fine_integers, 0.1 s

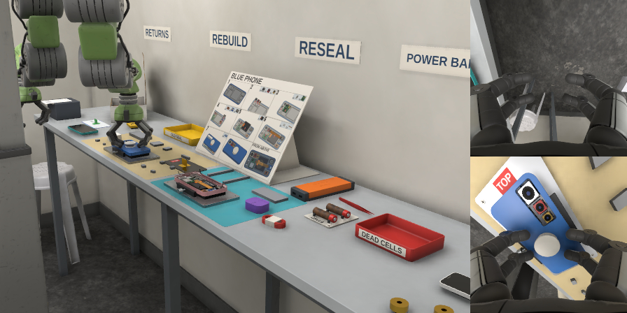R 355 278 26, 0 0 -100, 81 -58 0, 50, tips 19 -33 130, 18 32 130, -18 32 130, -18 -32 130. L 139 665 55, 0 0 -100, -100 -2 0, 45, tips 19 31 130, 18 -30 130, -18 -30 130, -18 30 131. Base. Camera -340 -1272 485, 56 78 -28, 81 -59 0
35499,27761,2610,-27923,-14354,-4,4960,1856,-3330,13028,1842,3230,12995,-1842,3193,12993,-1842,-3212,13001,13943,66540,5483,22448,-21938,60,4487,1851,3057,13033,1842,-3030,13047,-1842,-3010,13033,-1842,3016,13055,0,0,0

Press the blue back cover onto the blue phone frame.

35470,27793,3475,-27937,-14366,20,5097,1855,-3486,13135,1842,3156,13075,-1842,3152,13073,-1842,-3210,13081,13962,66577,5451,22434,-21951,61,4459,1850,3010,13032,1842,-3010,13032,-1842,-3009,13022,-1842,3014,13043,2,8,1
